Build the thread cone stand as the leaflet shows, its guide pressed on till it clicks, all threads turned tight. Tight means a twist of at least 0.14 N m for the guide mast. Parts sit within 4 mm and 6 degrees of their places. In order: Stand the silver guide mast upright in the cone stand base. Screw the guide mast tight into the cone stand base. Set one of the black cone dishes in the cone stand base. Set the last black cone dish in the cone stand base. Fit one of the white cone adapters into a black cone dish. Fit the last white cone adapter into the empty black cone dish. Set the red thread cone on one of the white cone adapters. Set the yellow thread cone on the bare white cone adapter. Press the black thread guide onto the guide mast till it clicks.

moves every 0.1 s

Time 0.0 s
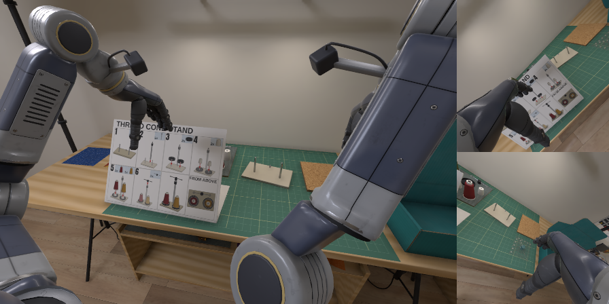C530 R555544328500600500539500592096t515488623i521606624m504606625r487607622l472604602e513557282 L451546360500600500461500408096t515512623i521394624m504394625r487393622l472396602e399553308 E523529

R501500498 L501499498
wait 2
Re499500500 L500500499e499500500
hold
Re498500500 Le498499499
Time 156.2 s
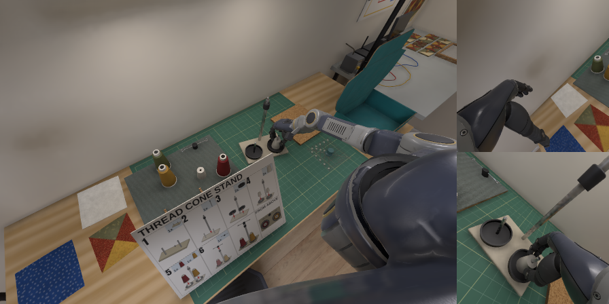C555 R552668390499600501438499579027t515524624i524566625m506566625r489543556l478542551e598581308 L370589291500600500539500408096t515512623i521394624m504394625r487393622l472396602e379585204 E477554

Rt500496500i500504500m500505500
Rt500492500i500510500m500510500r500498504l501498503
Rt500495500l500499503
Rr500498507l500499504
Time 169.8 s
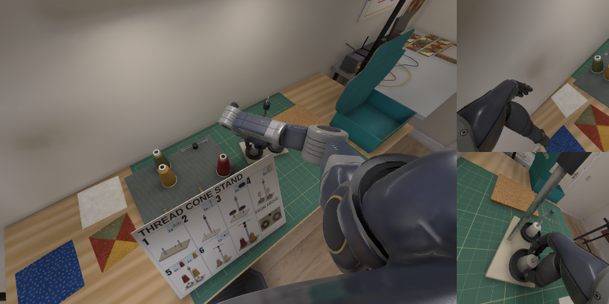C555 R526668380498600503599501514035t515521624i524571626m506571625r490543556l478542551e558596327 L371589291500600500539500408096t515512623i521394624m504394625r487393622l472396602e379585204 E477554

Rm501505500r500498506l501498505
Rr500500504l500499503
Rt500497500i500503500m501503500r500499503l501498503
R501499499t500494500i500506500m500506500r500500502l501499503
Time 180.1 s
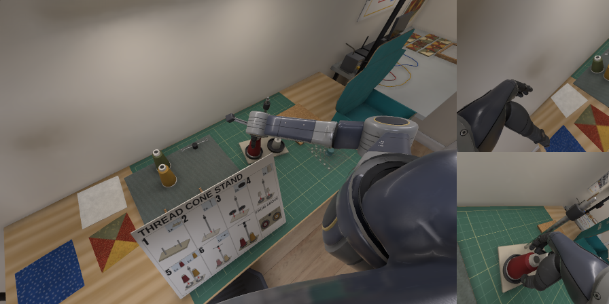C555 R526655381499600501537500593056t515511624i524582626m506582625r490541563l478539558e585582321 L371589291500600500539500408096t515512623i521394624m504394625r487393622l472396602e379585204 E477554

R497485498r500500502l501500502
R490479495500499500500
R482473491r500500502
R472472487500498499500e485490514
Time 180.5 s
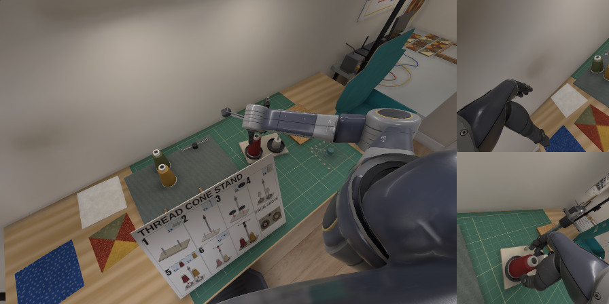C555 R523647379498600501537500593056t515511624i524582626m506582625r490541565l479539559e584578323 L370589291500600500539500408096t515512623i521394624m504394625r487393622l472396602e379585204 E477554

R463475485500497499500e478491518
R457481483500496500500e473496518
R455487481500496500500e467499518
R453491480499496500500e463501517
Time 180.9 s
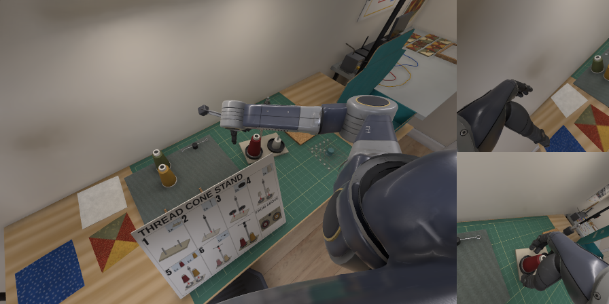C555 R504637372499600501531499595056t515511624i524582626m506582625r490541566l479539560e573576331 L371589291500600500539500408096t515512623i521394624m504394625r487393622l472396602e379585204 E477554

R452494480499495500500e459502515
R452497480500495500500e457503512
R451499479500495500500e454503510
R450500479500495500500e453503507
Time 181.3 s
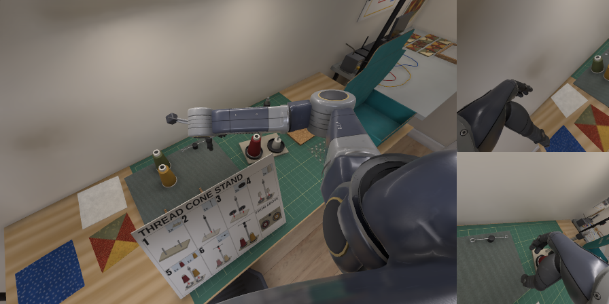C555 R482636363500600500524500597056t515511624i524582626m506582625r490541566l479539560e554577336 L371589291500600500539500408096t515512623i521394624m504394625r487393622l472396602e379585204 E477554

R451502479500495500500e452503503
R452504479500495500500e453502500
R452505480500496500500e452504496
R453505481500496500500e454503493
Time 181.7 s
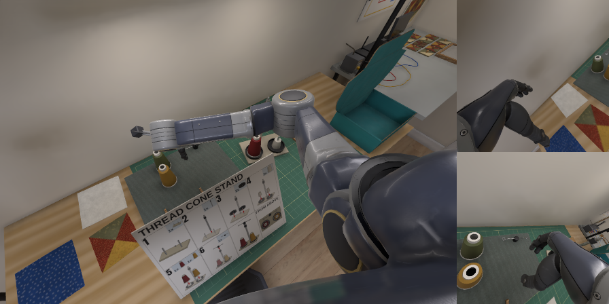C555 R460638354501600500518500598056t515511624i524582626m506582625r490541566l479539560e533578336 L371589291500600500539500408096t515512623i521394624m504394625r487393622l472396602e379585204 E477554

R455507481500496501500e456502490
R460508482500497501500e460502488
R466507485500498500500
R476505489
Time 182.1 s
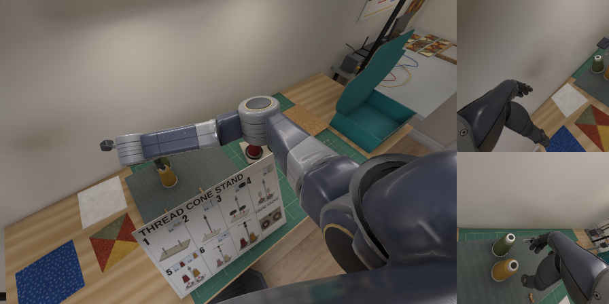C555 R443641347501600500513500599056t515511624i524582626m506582625r490541566l479539560e515579331 L371589291500600500539500408096t515512623i521394624m504394625r487393622l472396602e379585204 E477554

R486503493500499501500
R495501497
R500500499
hold
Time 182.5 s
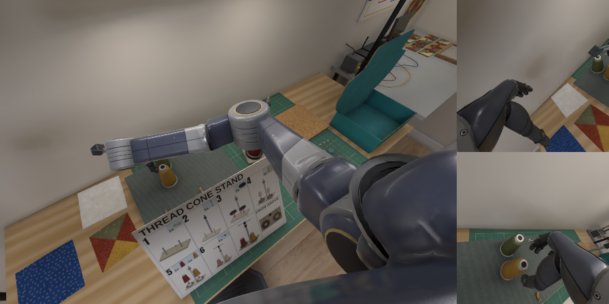C555 R437642345500600500512500599056t515511624i524582626m506582625r490541566l479539560e511580329 L371589291500600500539500408096t515512623i521394624m504394625r487393622l472396602e379585204 E477554

hold
hold
hold
R502499500
